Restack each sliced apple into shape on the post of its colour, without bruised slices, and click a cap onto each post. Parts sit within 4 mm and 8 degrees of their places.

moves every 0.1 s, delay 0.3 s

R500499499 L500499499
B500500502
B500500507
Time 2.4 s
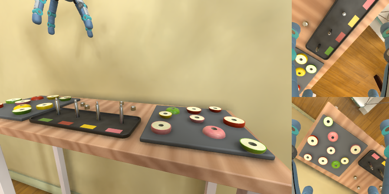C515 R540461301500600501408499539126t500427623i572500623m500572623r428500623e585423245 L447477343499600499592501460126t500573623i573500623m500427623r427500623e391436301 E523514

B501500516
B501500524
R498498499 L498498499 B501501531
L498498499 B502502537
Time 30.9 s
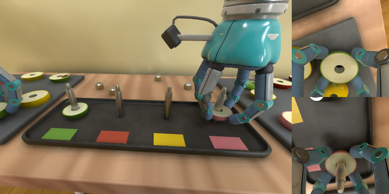C530 R529531294500600500587500549038t500475624i526500623m500527624r474500623e596450292 L434530291500600500535500407047t500528623i531500623m500469623r470500623e374445267 E498530

R501498499t500497500i504500500m500504500r496500500 L520482504500493500500
R500490500t500496500i505500500m500505500r495500500 L522483504500490500500
R500480500t500495500 L523484504500487500500
R501466500r498500500 L524485504500486499500
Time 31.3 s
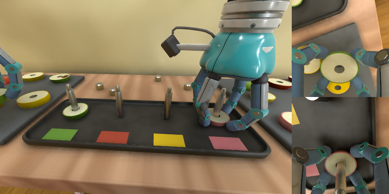C530 R529534294500600500587500549041t500474624i527500623m500528624r473500623e596451293 L438523291500600500538500407047t500528623i531500623m500469623r470500623e376442268 E498530

R505457502t500498499m500501499 L524487504500486499500e521490511
R519463508 L523490504500486500500
R535476515 L521493504500487500500
R544494520500501500500e536500478 L518495504500487500500
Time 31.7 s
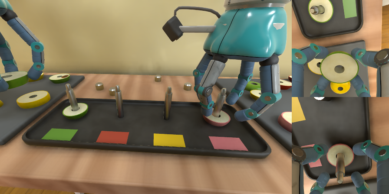C530 R529528294500600500587500549049t500469624i532500623m500532624r468500623e597447290 L447517293500600500551500414046t500528623i531500623m500469623r470500623e384438273 E498530

R546509521500502500500e533507480 L514496503500487500500
R543518520500503500500e528512483 L510497501500489500500
R539521517500504500500 L507498501500491500500
R529517513500504499500
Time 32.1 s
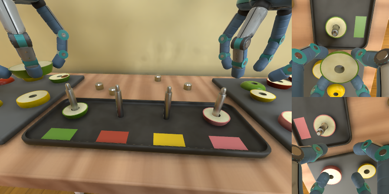C530 R542515300500600500587500549051t500468623i532500623m500532623r468500623e610442282 L457514296500600500570500428046t500528623i531500623m500469623r470500623e392435278 E498530

R519510509
R509504504500501500500 L500499499501500500500
R503500500
L500499499500500500500
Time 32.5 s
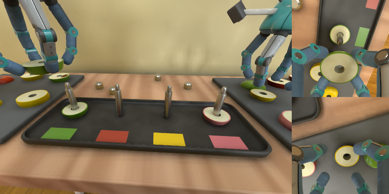C530 R559523308500600500590500544051t500468623i532500623m500532623r468500623e620447275 L460513297500600500579500438046t500528623i531500623m500469623r470500623e395434279 E498530

hold
hold
L500498499
R499502499 L503499499
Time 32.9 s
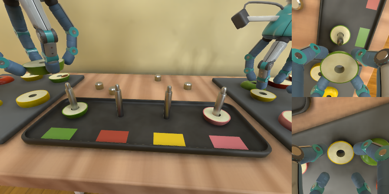C530 R562525309500600499590500543051t500468623i532500623m500532623r468500623e622448274 L461513297500600500579500438046t500528623i531500623m500469623r470500623e396434279 E498530

R499507500 L508500499
R500511500 L512502500
R500513499 L512505501
R500511499t500504500i495500500m500495500r505500500 L509508501
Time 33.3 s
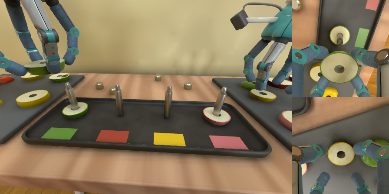C530 R561526309500600500590500544051t500468623i532500623m500532623r468500623e621448275 L461513297500600500579500438046t500528623i531500623m500469623r470500623e396434279 E498530

R500506499 L505510499
Rt500504500i495500500r505500500 L502511499
Rt500504500i494500500m500495500r505500500 L500512499
Rt500504500i495500500m500495500r505500500 L500515499
